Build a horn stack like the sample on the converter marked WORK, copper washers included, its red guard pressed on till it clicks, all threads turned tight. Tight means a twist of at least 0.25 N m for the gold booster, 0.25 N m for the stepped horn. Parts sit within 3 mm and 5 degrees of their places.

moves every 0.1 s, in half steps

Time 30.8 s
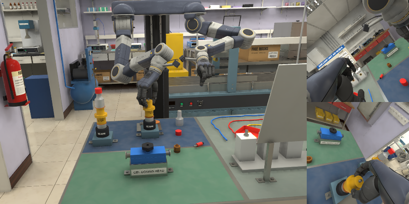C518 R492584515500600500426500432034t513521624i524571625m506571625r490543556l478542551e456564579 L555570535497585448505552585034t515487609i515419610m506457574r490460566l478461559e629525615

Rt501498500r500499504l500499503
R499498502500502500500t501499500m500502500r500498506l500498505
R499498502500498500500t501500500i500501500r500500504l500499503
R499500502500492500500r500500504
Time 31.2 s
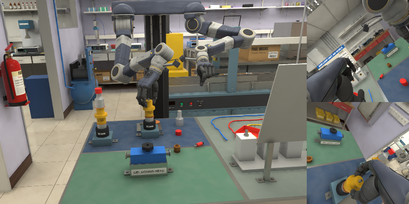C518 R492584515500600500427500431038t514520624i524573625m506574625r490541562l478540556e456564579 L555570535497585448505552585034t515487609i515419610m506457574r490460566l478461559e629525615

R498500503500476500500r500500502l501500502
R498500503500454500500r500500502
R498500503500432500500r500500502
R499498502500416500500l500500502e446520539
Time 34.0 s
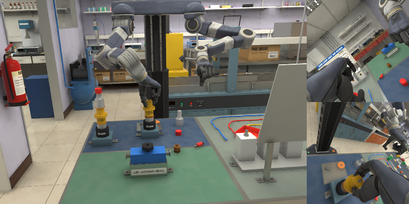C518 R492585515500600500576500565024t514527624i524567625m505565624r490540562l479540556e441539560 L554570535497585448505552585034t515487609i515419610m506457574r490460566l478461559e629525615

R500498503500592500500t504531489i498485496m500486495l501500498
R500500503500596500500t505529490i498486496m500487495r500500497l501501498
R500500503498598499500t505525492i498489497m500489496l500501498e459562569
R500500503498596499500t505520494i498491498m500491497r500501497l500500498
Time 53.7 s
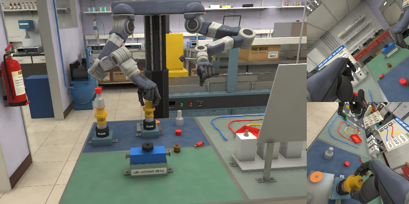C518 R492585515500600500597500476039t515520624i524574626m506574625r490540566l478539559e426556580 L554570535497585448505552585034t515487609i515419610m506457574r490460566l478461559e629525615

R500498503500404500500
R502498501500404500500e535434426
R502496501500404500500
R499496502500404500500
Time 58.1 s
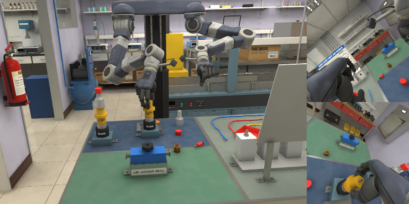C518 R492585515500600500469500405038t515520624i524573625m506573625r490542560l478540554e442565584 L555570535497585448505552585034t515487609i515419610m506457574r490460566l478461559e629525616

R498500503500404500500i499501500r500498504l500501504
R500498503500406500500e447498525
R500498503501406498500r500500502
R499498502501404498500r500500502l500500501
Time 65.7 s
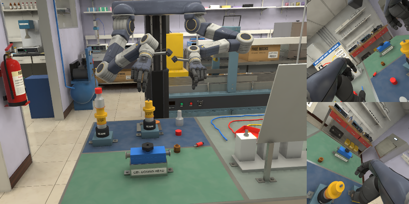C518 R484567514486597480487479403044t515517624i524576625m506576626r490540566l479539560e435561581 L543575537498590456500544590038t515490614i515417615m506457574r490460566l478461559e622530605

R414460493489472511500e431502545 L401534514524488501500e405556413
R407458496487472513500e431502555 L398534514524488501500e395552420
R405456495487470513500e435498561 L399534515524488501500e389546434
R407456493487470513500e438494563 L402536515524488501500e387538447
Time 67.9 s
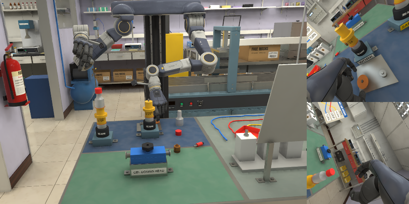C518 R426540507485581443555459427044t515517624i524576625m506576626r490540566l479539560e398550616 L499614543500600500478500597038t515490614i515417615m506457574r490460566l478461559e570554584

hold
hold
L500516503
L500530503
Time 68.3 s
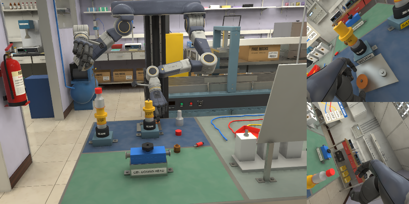C518 R426540507485581443555459427044t515517624i524576625m506576626r490540566l479539560e398550616 L499616543500600500478500597038t515490614i515417615m506457574r490460566l478461559e570554585

L500528503
L503520502
hold
L502502501
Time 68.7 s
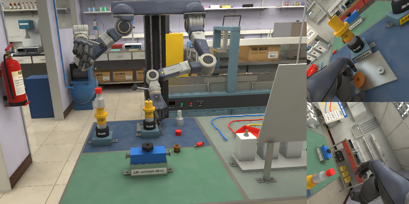C518 R426540507485581443555459427044t515517624i524576625m506576626r490540566l479539560e398550616 L499620543500600500478500597038t515490614i515417615m506457574r490460566l478461559e569556586

hold
Lt501495493i501504493
hold
Lt501495494i501504494
Lt500496497i500504498
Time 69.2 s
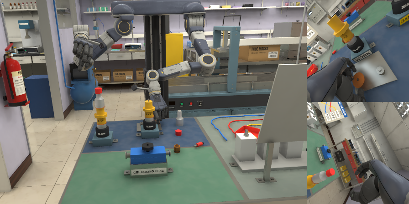C518 R426540507485581443555459427044t515517624i524576625m506576626r490540566l479539560e398550616 L499620543500600500478500597030t516485608i516422608m506457574r490460566l478461559e569556586

Lt500496499i500504500
Lt500495500i500505500
Lt501496500i501505500
Lt501497500i501505500
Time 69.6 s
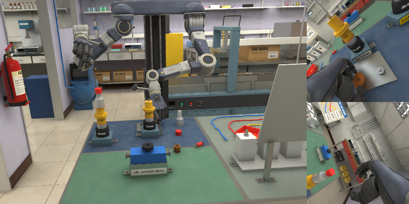C518 R426540507485581443555459427044t515517624i524576625m506576626r490540566l479539560e398550616 L499620543500600500478500597023t516480607i516427608m506457574r490460566l478461559e569556586

Lt500499500i500503500
Lt499500499i500502499m500500499r500500499
Lt500498499i501504498m500500497r500500497l501499498
hold
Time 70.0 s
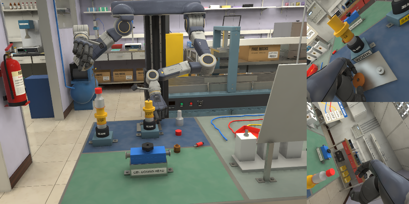C518 R426540507485581443555459427044t515517624i524576625m506576626r490540566l479539560e398550616 L499620543500600500478500597022t517480607i517429608m506457572r490460564l479461558e569556586

L503490502t501495499i501505499m500500497r500500497l501499497
L503476502t500496499m500500497r500500497
L502456501m500500497r500500497l500500498e503484487
L500436503500498500500m500500497r500500497l500500498e505478481
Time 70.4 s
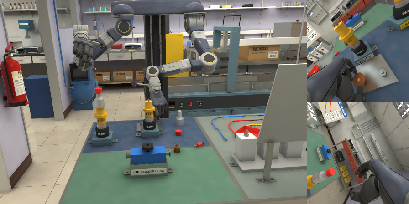C518 R426540507485581443555459427044t515517624i524576625m506576626r490540566l479539560e398550616 L499613543500600500477500597022t517480607i517429608m506456569r490460561l479460555e570554585

L500418503e503476480
L500402503500498500500m500500497r500499498l500499498e500472477
L502394501500496500500e495466474
L500394500e492462471
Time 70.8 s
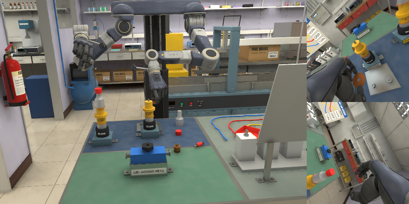C518 R426540507485581443555459427044t515517624i524576625m506576626r490540566l479539560e398550616 L499591543500600500475500597022t517480607i517429608m506456565r490459559l478459553e571548580

L497400485500498500500m500499499r500499499e485458470
L491412460500496500500e476454469
L485436435e469454471
L478464414500498500500e466458476
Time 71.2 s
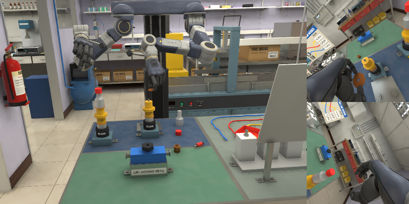C518 R426540507485581443555459427044t515517624i524576625m506576626r490540566l479539560e398550616 L496575532500600500473500596023t517480607i517429608m506456565r490459558l478459553e566538573

L477488409500496500500
L481502414
L488514437
L495528471
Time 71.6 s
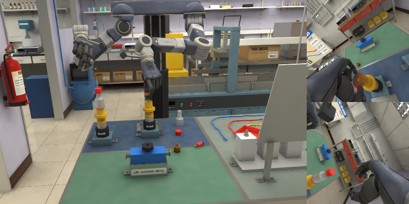C518 R426540507485581443555459427044t515517624i524576625m506576626r490540566l479539560e398550616 L492576515500600501471499596023t517480607i517429608m506455565r490459558l478459553e558533570

L501528496
L503514502
L503502502
hold
hold
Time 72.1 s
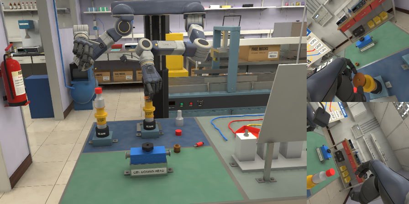C518 R426540507485581443555459427044t515517624i524576625m506576626r490540566l479539560e398550616 L492579515500600500471500596023t517480607i517429608m506456565r490459558l478459553e558535571

L500502503
L500504503500498500500
L502506504
L502506504
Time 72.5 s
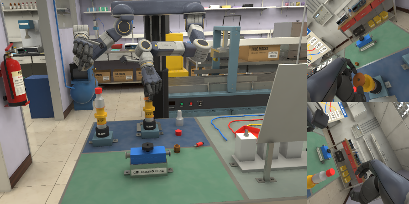C518 R426540507485581443555459427044t515517624i524576625m506576626r490540566l479539560e398550616 L492581515500600500471500596023t517480607i517429608m506456565r490459558l478459553e557535571

L503506502
L503506502
L503504502
hold
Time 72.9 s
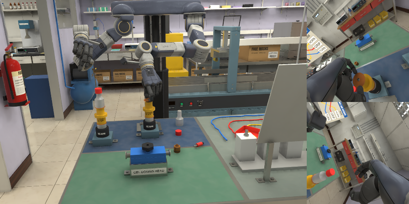C518 R426540507485581443555459427044t515517624i524576625m506576626r490540566l479539560e398550616 L492582515500600500471500596023t517480607i517429608m506456565r490459558l478459553e557536572

hold
L500502503t500494498i501507497r500499500
L500506503t500493498m500500501
Lt500498499i500503499m500500501r499500500
Lt500501500i500499500m500500499r500501500
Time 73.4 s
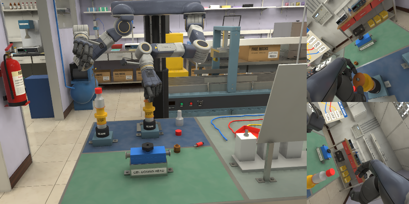C518 R426540507485581443555459427044t515517624i524576625m506576626r490540566l479539560e398550616 L492583515500600500471500596023t517480607i517429608m506456565r490458558l478459553e557536572

Lt500503500i500498500m500500499
Lt498504500i500496500
Lt498507504i498491503m500501503r500500502l500500502
Lt499505502i498493502m500500506r500501504l501502503
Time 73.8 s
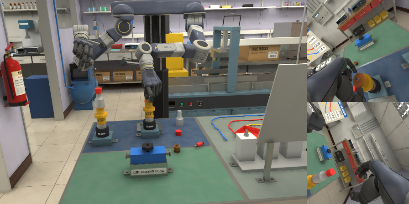C518 R426540507485581443555459427044t515517624i524576625m506576626r490540566l479539560e398550616 L492583515500600500471500596030t516484608i517424609m506456565r490459558l478459553e557536572

Lm500500506l501502503
L503496502m500500506r500502503l501501503
L503486502r500500502l500500502e502488494
R505500504500498500500t500496500i500504500m501504499 L503470502497502500500m500500503r500500502l500500502
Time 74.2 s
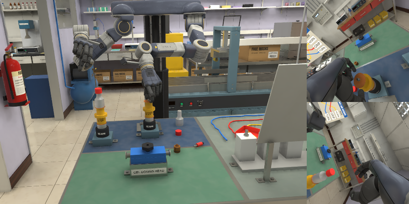C518 R426540507485581443555459427044t515517624i524576625m506576626r490540566l479539560e398550616 L492583515500600500471500596034t516487609i515420610m506456572r490461563l479461557e557535571

R523508510504494501500t500494500i500505500m501505499 L502456504491504498500r500500502l500500502
R543518516507490501500t500495500 L508446506482504496500r500500502
R568528523510484503500i500502500m500502500 L535454514480504497500l500500501
R583536530515478504500i500501500 L566470523481506495500r500499501e572506505
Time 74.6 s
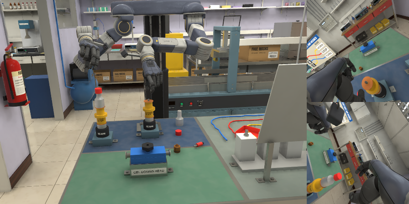C518 R434545510488584447561464429054t515512624i524581625m507581625r490540566l479539560e398551615 L495572516502599489474511596035t516487609i515419610m506456574r490460565l479461559e562533570

R592540531515476504500 L590486527484506495500e592512516
R595542531515476504500 L605496528484504498500e602520529
R594544533516476502500 L609500529484504498500e606520540
R593544534518476504500 L608500531485504496500e606516550
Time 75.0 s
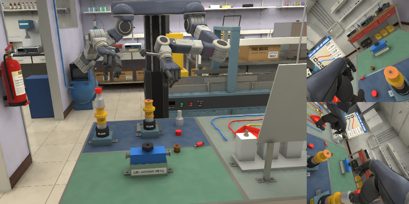C518 R455555517495589456574474438055t515512624i524581625m507581625r490540566l479539560e400552611 L517570521504597476478525594035t516487609i515419610m506456574r491460566l479461559e585537577

R592542531516476505500 L606500530485504496500e603512560
R592544531515476504500 L606500530485504496500e601508572
R592544531516476502500 L606502530485504496500e598500582
R594544533516476502500 L609500529484504495500e595492592
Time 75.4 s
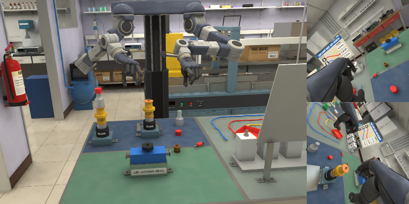C518 R476565524499594466585483450055t515512624i524581625m507581625r490540566l479539560e404552602 L540570527506593464482536591035t516487609i515419610m506456574r491460566l479461559e608539593

R594544533516476502500 L609500529485504496500e591484604
R593544530518476504500 L606500530485504496500e582476612
R593544530518476504500 L602500529485504496500e568470617
R592544531516478502500 L594500525487502497500e551470611
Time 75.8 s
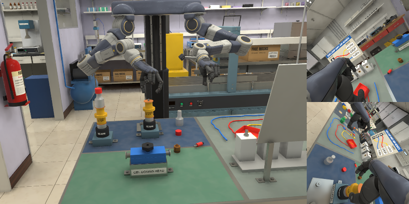C518 R497575531501598479593492465055t515512624i524581625m507581625r490540566l479539560e411552590 L563570533507588453486548587035t516487609i515419610m506456574r491460566l479461559e626534618

R592544531513476503500 L572502521491502498500e532474589
R592544531515476504500 L548500517494502498500e519482560
R591544530516476502500 L524500508
R586544529514478501500
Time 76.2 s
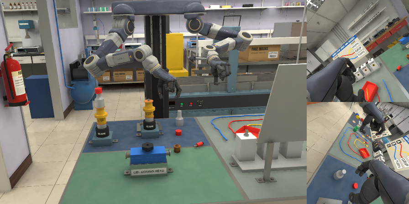C518 R518586538501600492598498482055t515512624i524581625m507581625r490540566l479539560e423552578 L575570536507585448488552585035t516487609i515419610m506456574r491460566l479461559e631530632

R568548523512482501500
R548550517510486500500e540502481
R523546510506490499500
R503540505503494500500
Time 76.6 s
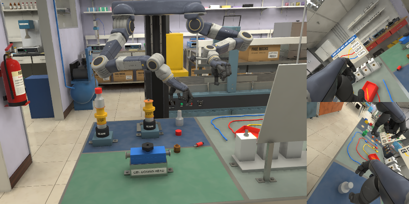C518 R529597542500600499600500494055t515512624i524582625m507581625r490540566l479539560e433553573 L575570536507585449488552585035t516487609i515419610m506456574r491460566l479461559e631530632

R496524502 L498498503
hold
hold
hold
hold
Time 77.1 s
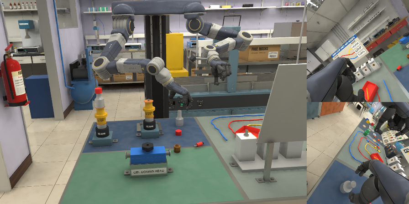C518 R529600542500600500600500495055t515512624i524582625m507581625r490540566l479539560e433554574 L575570536508585449488552585035t516487609i515419610m506456574r491460566l479461559e631530632

hold
R496498502 L496498502
R494498501
L496498502
R496498502
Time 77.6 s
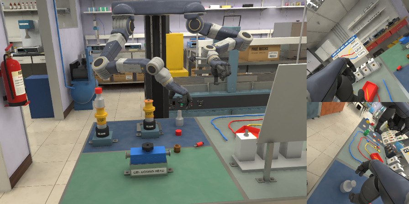C518 R528600542500600500600500495055t515512624i524582625m507581625r490540566l479539560e433554574 L575570536508585449488552585035t516487609i515419610m506456574r491460566l479461559e631530632

hold
hold
R500514503t500502500
R500532503t501509500i500496500m500497500r500500499l500500499
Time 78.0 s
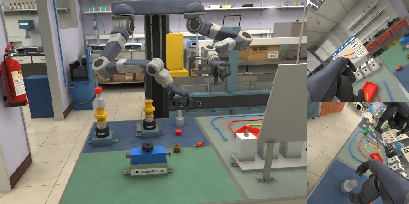C518 R529602542500600500600500494054t515513624i524581625m507581625r490540566l479539560e433554574 L575570536508585449488552585035t516487609i515419610m506456574r491460566l479461559e631530632

R500544503t500503500i500497500r500500501l500499500
R499546502t500509500i500495500m500495500r500500499l500500499
R499544502t500498500i501500500m500499500r500500501l501500500
R499536502t500497500i500501500m500501500l500501500
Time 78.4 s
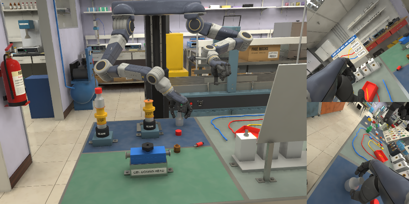C518 R529612542500600500600500495044t515518624i524578625m506577625r490540566l479539559e435558577 L575570536508585449488552585035t516487609i515419610m506456574r491460566l479461559e631530632

R498526503
R499516502e501500498
R499508502
Rl500499500
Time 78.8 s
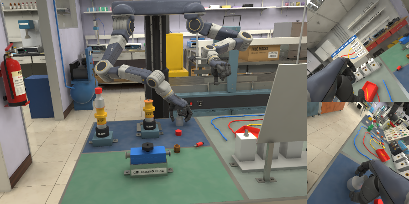C518 R529615542500600500600500495049t515515624i524579625m507579625r490540566l478539560e435559578 L575570536508585449488552585035t516487609i515419610m506456574r491460566l479461559e631530632

hold
Rt500509500i500492500m500492500
Rt500503500i500499500m500499500
Rt501514498i499494499m500494499r500500498l501501499
Rt500503500i500495500m500495500r500499500l501500500
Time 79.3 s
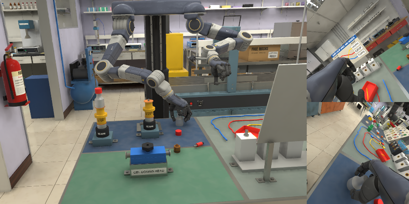C518 R529615542500600500600500495039t515521624i523575625m507575625r490540566l479539559e435559578 L575570536508585449488552585035t516487609i515419610m506456574r491460566l479461559e631530632

Rt500497500i500496500m500496500r500500501
Rt500502500i500499500m500499500r500500501
Rt501517496i499494498m499494498r500501498l500501498
Rt502530491i499488497m499488496r500500497l500500497
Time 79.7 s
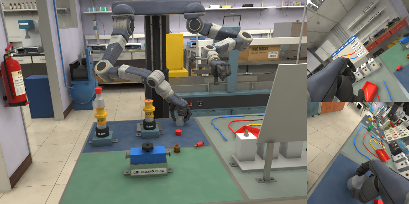C518 R529615542500600500600500495032t515524624i523571625m506571625r490540566l479539559e435559578 L575570536508585449488552585035t516487609i515419610m506456574r491460566l479461559e631530632

R499490502t503530489i499485496m499486495r500500497l501500497
R499474502500498500500t503530489i498483495m500484494r500500497l501500497
R497452500500494500500t502522493i498486497m500487496r500500497
R499430502500490500500t501520494i499487497m500489496r500500497l500500498
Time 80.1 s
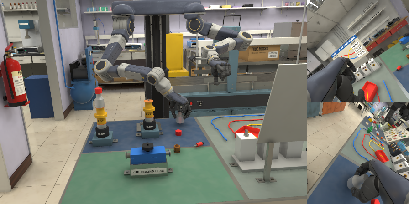C518 R529610542500600500600500497030t515526624i523571625m506571625r490540562l479539555e434557576 L575570536508585449488552585035t516487609i515419610m506456574r491460566l479461559e631530632

R490412497500488500500t502524493i499486497m500488496r500500497l500500498
R474404485500484500500t502527491i499485496m500486495l500500498e483454466
R455410470500482500500t503530490i498484496m500485495r500501497l500501498e478452470
R436424458500484500500t503529490m499486495e473458479
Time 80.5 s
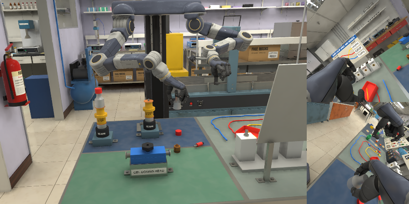C518 R523590538500600500600500508030t515526624i524571625m507570625r490540558l479540553e431548570 L575570536507585449488552585035t516487609i515419610m506456574r491460566l479461559e631530632

R425436449501484498500t503528490i498485496l500501499e472460483
R422440447501484498500t502527491m499487495r499501499l500501499
R424440448502484501500t502526491i498486496
R424440448500484503500r500501499l500501499
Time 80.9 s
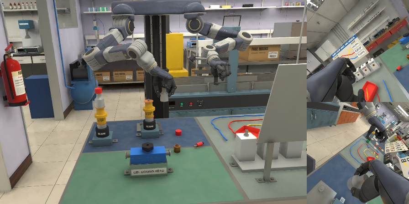C518 R507577526500600500598500520030t515526624i524571625m506570625r490542557l478541551e425540567 L575570536508585449488552585035t516487609i515419610m506456574r491460566l479461559e631530632

R428442449500484500500m500488496r500501499
R430448453500484500500r500502499
R446472465500488500500e498464483
R472508483500492500500
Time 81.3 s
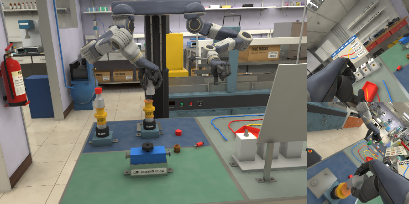C518 R493567516501600500595499531030t515526624i523571625m506570625r490543556l478542551e423532564 L575570536508585449488552585035t516487609i515419610m506456574r491460566l479461559e631530632

R491524495
hold
hold
R500498503499500502500
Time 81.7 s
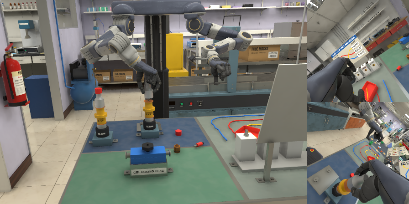C518 R492570515501600500594499533030t515526624i523571625m506570625r490543556l478542551e424532564 L575570536508585449488552585035t516487609i515419610m506456574r491460566l479461559e631530632

hold
R498500503
R498504503
R498508503
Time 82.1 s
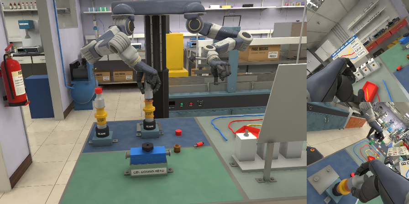C518 R491571515500600500594500533030t515526624i523571625m506570625r490543556l478542551e424533564 L575570536508585449488552585035t516487609i515419610m506456574r491460566l479461559e631530632

R499508502
R499510502
R499510502
R498506503
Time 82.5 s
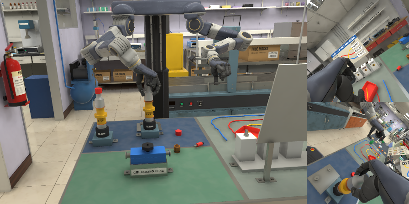C518 R491573515500600500594500533030t515526624i523571625m506570625r490543556l478542551e424534564 L575570536508585449488552585035t516487609i515419610m506456574r491460566l479461559e631530632

hold
hold
R500504503500506500500
R500504503500514500500
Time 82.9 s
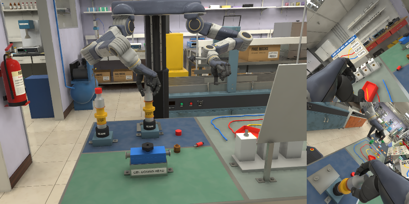C518 R491573515500600500595500531030t515526624i523570625m506570625r490543556l478542551e424534565 L575570536508585449488552585035t516487609i515419610m506456574r491460566l479461559e631530632

R499502502500536500500
R499502502500558500500e466522534
R499504502500582500500
R499504502500598500500
